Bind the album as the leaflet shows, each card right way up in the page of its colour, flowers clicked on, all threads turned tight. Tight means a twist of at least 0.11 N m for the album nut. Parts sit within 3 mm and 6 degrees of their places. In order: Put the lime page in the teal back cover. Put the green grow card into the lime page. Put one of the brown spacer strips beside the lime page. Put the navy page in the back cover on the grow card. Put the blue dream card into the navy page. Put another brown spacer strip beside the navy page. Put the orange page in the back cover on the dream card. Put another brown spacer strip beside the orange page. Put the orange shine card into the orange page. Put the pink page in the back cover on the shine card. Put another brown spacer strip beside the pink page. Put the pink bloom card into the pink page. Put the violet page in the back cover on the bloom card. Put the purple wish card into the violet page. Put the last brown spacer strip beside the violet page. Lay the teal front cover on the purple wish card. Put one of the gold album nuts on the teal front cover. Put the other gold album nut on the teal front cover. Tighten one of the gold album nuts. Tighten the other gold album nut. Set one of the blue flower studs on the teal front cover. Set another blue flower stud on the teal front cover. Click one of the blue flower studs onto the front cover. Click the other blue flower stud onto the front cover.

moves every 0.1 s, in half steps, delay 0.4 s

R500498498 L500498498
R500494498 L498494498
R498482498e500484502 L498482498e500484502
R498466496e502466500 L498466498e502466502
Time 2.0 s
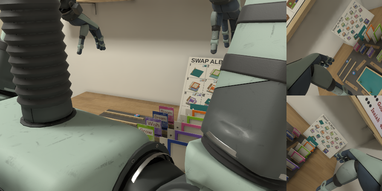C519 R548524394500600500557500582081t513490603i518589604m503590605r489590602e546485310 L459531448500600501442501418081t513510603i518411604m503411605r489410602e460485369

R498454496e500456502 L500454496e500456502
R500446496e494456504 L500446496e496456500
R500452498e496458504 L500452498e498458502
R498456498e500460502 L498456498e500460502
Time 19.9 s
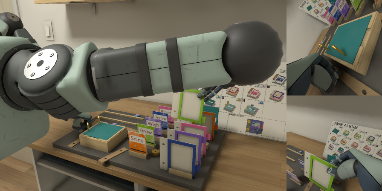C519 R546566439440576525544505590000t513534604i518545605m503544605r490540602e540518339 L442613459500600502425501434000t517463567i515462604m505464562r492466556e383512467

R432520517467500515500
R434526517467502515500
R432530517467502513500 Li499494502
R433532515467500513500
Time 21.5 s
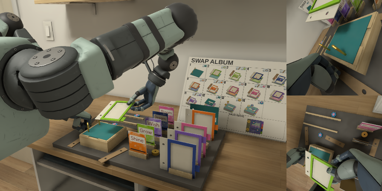C519 R486582453413534464522592533000t513534604i518545605m503544605r490540602e521512397 L441613459500600501424501434000t517463567i515461604m505464562r492466556e384512467

hold
hold
hold
R498500498
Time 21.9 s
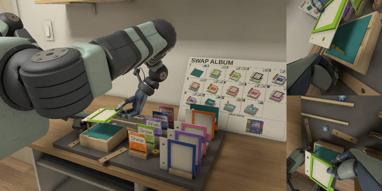C519 R476589455411518459514598513000t513534604i518545605m504544605r490540602e511520408 L441613459500600501424501434000t517463567i514460605m505464562r492466556e384512467

hold
R498504498500498500500 L492502501
R498510500498494500500 L483502507
R496514500 L471502514
R494512500 L458502519i499495501
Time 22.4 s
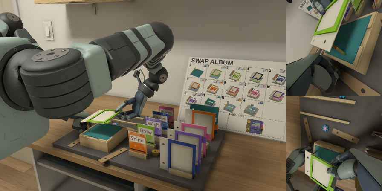C519 R476589455410517459513598512000t513534604i518545605m504544605r490540602e510521409 L441613459500600501424501434000t517463567i514459605m505464562r492466556e384512467

R494510498 L461500515i499496501
R496506496 L473494508i499497501
R500502496 L488484505500504500500i499498500
R504502498 L500470506502508500500i500499500
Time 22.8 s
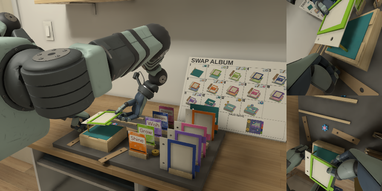C519 R476591455411516456513599511000t513534604i518545605m504544605r490540602e508523411 L439613461500600501424501435000t517463567i514457605m505464562r492466556e380512467

R502502500 L505472510502514500500i500502499e474486496
R496502500 L507488513500518500500e472502500
R494508498500500498500 L507500513500516500500i500503499e484506501
R498518496 Le494506502
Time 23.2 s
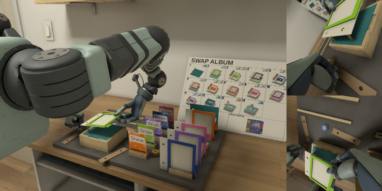C519 R475593455412516456513599511000t513534604i518545605m504544605r490540602e508524411 L433612464500600501424501435000t517463567i514454606m505463562r492466556e371511467

R500516494498500494500 Li500502500
R498508494499500488500 Li500502500
R496500496497500486500
R496498498497500486500
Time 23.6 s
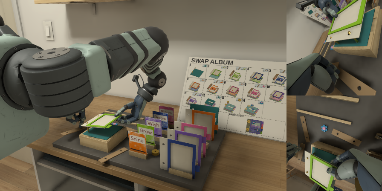C519 R475594456412517456513598512000t513534604i518545605m504544605r490540602e507524411 L434609466500600502417501445000t517463567i514456605m505464562r492466556e367509467

R496500498499500488500 L498498498i500502499
hold
R498498496
Rt500510496m500497498r501497498 Li500499500
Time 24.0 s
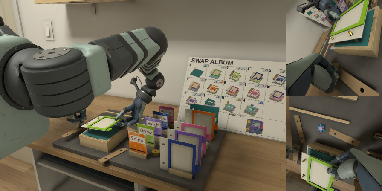C519 R475597455413523456520597510000t513534604i518544605m504544605r490540602e506524412 L435609466500600502416501445000t517463567i514458605m505464562r492466556e366509467

Li500498501
Li499498501
Rr500499499
R498500496 L500500496i500502499
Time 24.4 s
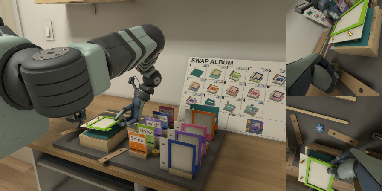C519 R475597455414527456525596509000t513534604i518544605m504545605r490540602e505522413 L434609466500600502416501445000t517463567i515460604m505464562r492466556e366509467

Li500503499
Li500503499
hold
L500498498
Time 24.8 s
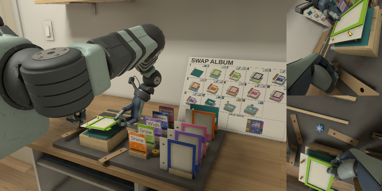C519 R475597455414527456525596509000t513534604i518544605m504544605r490540601e505522413 L434609466500600502416501445000t517463567i514458605m505464562r492466556e366509467

hold
Li500498500
Lt500500507i499491503
Lt499506523i498475504
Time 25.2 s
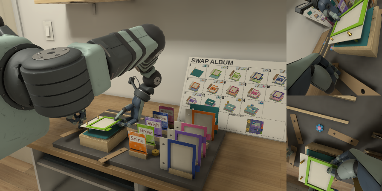C519 R475597455414527456525596509000t513534604i518544605m504545605r490540601e505522412 L435609466500600502416501445000t517463567i515461604m505464562r492466556e367510467

Lt497526535i498463502
Lt496541529i499465499
Lt497541514i500473496
Lt498525501i500485496
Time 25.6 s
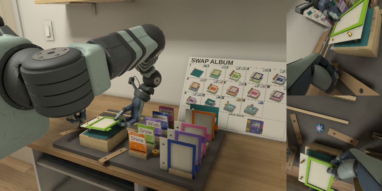C519 R475597455414527456525596509000t513534604i518544605m504545605r490540601e505522412 L435609466500600502416501445000t517463569i514459605m505464562r492466556e367509467

Lt499512498i500492498
Li500497499
hold
L500498498500502500500t500495501i500501500
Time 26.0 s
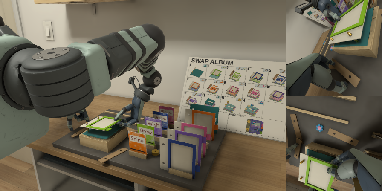C519 R475597455414527456525596509000t513534604i518544605m504545605r490540601e505522412 L435609466500600502416501445046t513499605i513418606m505464562r492466556e367509467

R500496496500500504500 L504500504500508500500t500492501i500505502
R500496496502500506500 L509500513500516500500t500489497i500508501
R500496496501500508500 L511500519500524500500t500489490i500510496
R500494498501500508500r501500500 L512500523500526500500t500489487i500511491
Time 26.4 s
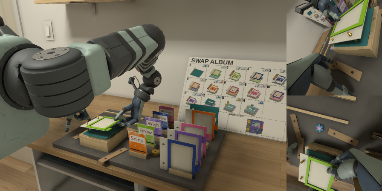C519 R475597455414527456525596509000t513534604i518544605m504545605r490540601e505522412 L435609466500600502416501445061t512510603i513411604m505464562r492466556e367509467

R502494498501500508500 L514500523500528502500t500491490i500509488
R500494496501500508500 L514500523500528502500t500491494i500509490
R500496496501500508500 L514500523500528500500t501493498i501509495
R502496498501500508500 L514500523500528500500t500498499i500503498
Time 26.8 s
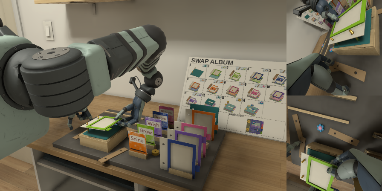C519 R475597455413523456521597510000t513534604i518544605m504544605r490540601e506523412 L436609469500600502411501455043t513498601i513420605m505464562r492466556e365510467

R502496498502500506500 L514500523500528500500t501497500i501503500
Rr499500500 L512500523500528500500t500500499i500501500
L512502521500528500500t500498499i500504499m501500499r500500499
L511504517500526500500t500499500i500503500m501500500r500499500
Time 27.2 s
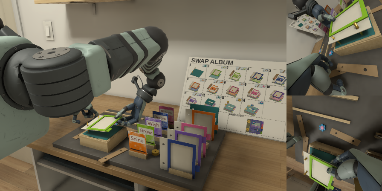C519 R475596455412519456515598511000t513534604i518544605m504544605r490540601e507524411 L440609475499600501403500475026t513487591i513433592m505464562r492466556e366511467

L507508513500524500500t500501500i500501500r499500500
L505512508500522500500t500498500i500504499m500500499r500500499
L502514502500518500500t500499500i500501500m500500501r500501500
L500512498500514500500i500502500m499500500r501500500
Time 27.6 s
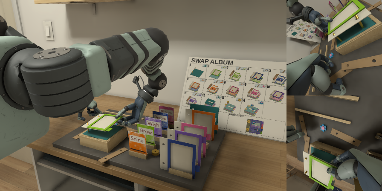C519 R475595455412516456513599511000t513534604i518544605m504545605r490541602e507525411 L443610480499600501400499497022t513485590i513436591m505463562r492466556e369512468

L500506498500508500500i500498500m500500501r500500501
Li500499500
hold
L500498498
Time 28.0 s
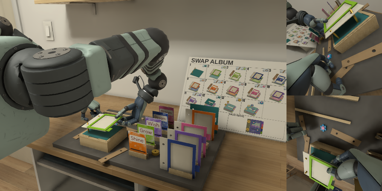C519 R475595455412516456513599511000t513534604i518544605m504545605r489541602e507525411 L444612482499600501401499513019t513483590i514440591m506464561r492466555e373515468

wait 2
R498498496498500498500
R498498496496500498500
R498496498496500498500
hold
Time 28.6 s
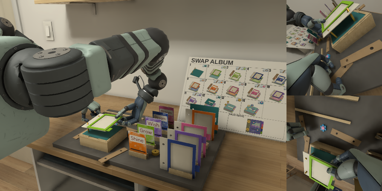C519 R475595455412517456513599512000t513534604i518544605m504545605r489541602e507525411 L444613483499600501401499517020t513483590i514439591m506464562r492466556e374515468

R498498498498500498500
R500498496496500498500
R500498496496500498500
R498498496498500498500
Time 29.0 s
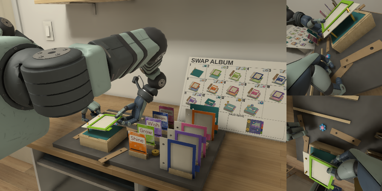C519 R475595455412517456514599509000t513534604i518544605m504545605r489541602e506524412 L444613483499600501401499517020t513483590i514439591m506464562r492466556e374515468

R498496496498500498500
R498496496496500498500
R498498498496500498500
R500498498498500498500
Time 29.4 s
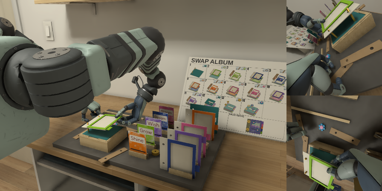C519 R475595455412517455516598507000t513534604i518544605m504545605r489541602e505524413 L444613483499600501401499517020t513483590i514439591m506464562r492466556e374515468

R500500496498500498500
R498508496
R498516496500500498500
R498512496498502494500
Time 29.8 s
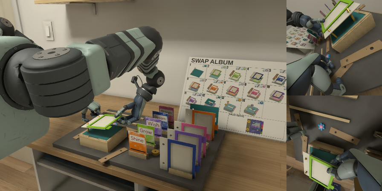C519 R475595456413518455518598505000t513534604i518544605m504545605r489541602e503524414 L444613483499600501401499517020t513483590i514439591m506464562r492466556e374515468

R496504496499502488500
R496500496499500486500
R496500496499500488500
R498498496499500492500
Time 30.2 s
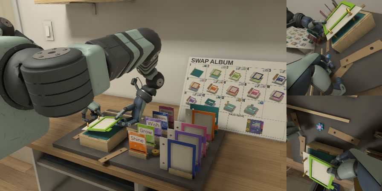C519 R475597455413519455520598504000t513534604i518544605m504545605r489541602e502525414 L444613483499600501401499517020t513483590i514439591m506464562r492466556e374515468

hold
Ri499491496
hold
Rt501507498i499494498 L498496494500502500500t500498500i500501500
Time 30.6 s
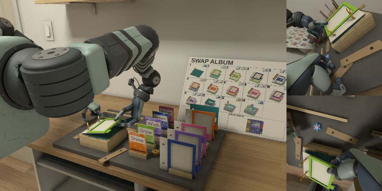C519 R474598455415527455529596502000t513534604i518544605m504545605r489541602e501523415 L444613482499600501401499517020t513483590i514439591m506464562r492466556e374515468

Rt500503499i500498499m500499499 L492486475502510500500t500499500
Rt500500499i500501500m500501500 L484476453502520500500t500497499i500503499m500500499r500500499e484478495
Rt500500499i500501500r500501500 L475476434502528500500t500498500i500502500m499500500e478478494
Rt500499500i500501500m500501500r500502500 L470484421502532500500i500502500e485476493
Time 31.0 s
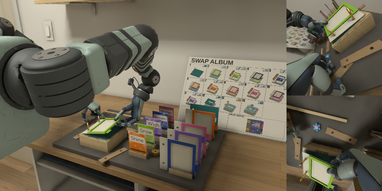C519 R475598455415527455529596502000t513534604i518544605m504545605r489541602e501523415 L444613482499600501401499517020t513483590i514439591m506464562r492466556e374515468

Ri500501500m500501500 L468494415502532500500t500500501i500500501e492480493
Rt500497500i500503500m500503500r500504500 L470504417502532500500i500501500
Rt500495500i500506500m500505500r500508500 L479516440502526498500t501496499i501504499m501500499r500500499
Rm500505500r500510500 L489526467500520500500t501499500i500500501m501500500r500500501
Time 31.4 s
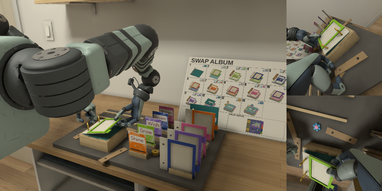C519 R475597455415527455529596502001t513532604i518546605m504546605r489541602e501523415 L440609471500600502406499533016t513481590i514441591m505464562r492466555e370511467

Rt500497501r500507501 L495520486500512500500i500499501r500500501
R500500498
R506494500 Lt500501500
R512490503m499502501
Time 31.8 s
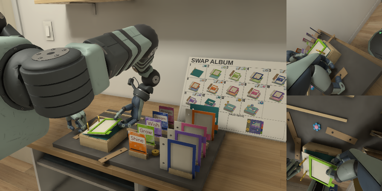C519 R475597455415527455529596502008t513529604i518550605m504550605r489547601e501523415 L434612457501600504415499553013t514479590i515443591m505464562r492466554e369508466

R523492510e477516510
R533492515
R531474510506500498500
R530454502512498495500m500499500
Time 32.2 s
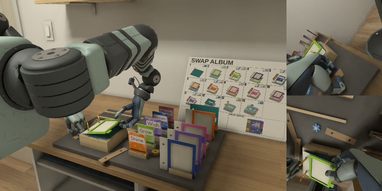C519 R476597456415527455529596502012t513527605i518552605m504552605r489552602e500523415 L434613456501600504417499556014t514480591i514441592m506464562r492466556e371510467

R525450492523496492500
R515456483529494488500
R514458479531492486500
R514460481533492487500
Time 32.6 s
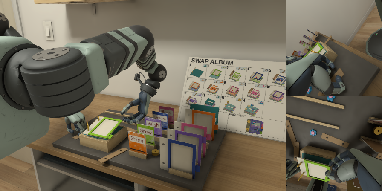C519 R482593459415529456530595505013t513527605i518552605m503553606r489553602e498523416 L434614456501600504417499556015t514480590i514441592m506464562r492466556e371510467

R514462481533494487500
R514464481531494486500
R516472479531492486500
R518484475533492487500
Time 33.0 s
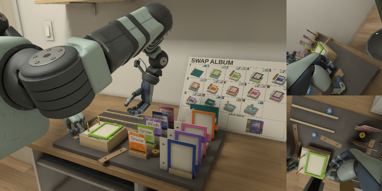C519 R486584456421546460538589527012t513527605i518552605m503552606r489552602e509510407 L434613456501600504417499556015t514480590i514441592m506464562r492466556e371510467

R520498471533494489500e547502435
R522506470531494488500e545512437
R525510468531494486500
R525512468533492487500
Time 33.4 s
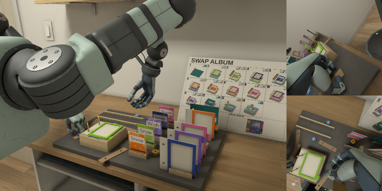C519 R490578452429563469545575549012t513527605i518552605m503552606r489552602e520502392 L434613456501600504417499555015t514480590i514441592m506464562r492466556e371510467

R525512468533492487500
R525512468531494488500
R522512470531494488500
R522512470531494486500
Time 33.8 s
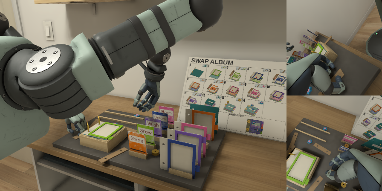C519 R496580447437576483548555568012t513527605i518552605m503552606r489552602e530503377 L434613456501600504417499556015t514480590i514441592m506464562r492466556e371510467

R523512468533494487500
R523512468533492487500
R518514471531494488500
R514516479529494488500
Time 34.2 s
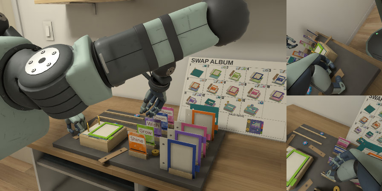C519 R502583441445584500549532581012t513527605i518552605m503552606r489552602e537508361 L434613456501600504417499555015t514480590i514441592m506464562r492466556e371510467

R505516488523496490500
R496516496519496491500 Li500500499
hold
R496502498
